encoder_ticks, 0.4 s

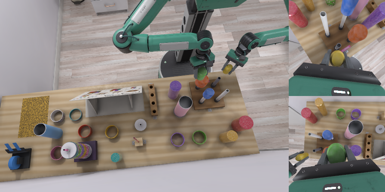R joints 65 48 -76 132 -127 88 67, 485 -154 1114, 38 9 -92, 24 -97 0, 50. L joints 34 39 -72 129 -153 75 39, 417 58 981, 36 -34 -87, -66 -75 1, 38. Torso joints 820. Base. Camera 871 -460 1975, -33 -1 -95, 10 99 -4
2787,2592,1184,3553,602,3052,2806,50,2440,2492,1228,3521,307,2904,2492,38,820,0,0,2048

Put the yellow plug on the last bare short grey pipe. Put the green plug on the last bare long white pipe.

2787,2592,1184,3553,603,3052,2806,49,2436,2490,1223,3526,303,2905,2488,37,820,0,0,2048
